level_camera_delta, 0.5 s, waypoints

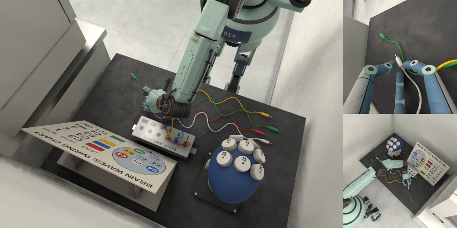R -104 814 455, -47 70 54, 45 71 -54, 20, tips 0 -17 147, 16 9 146, -15 9 146. Base. Camera 839, -1 91 42, 100 1 0

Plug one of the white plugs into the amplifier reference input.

R498512502500499500501t500500500i499501501m499501501 B500500500
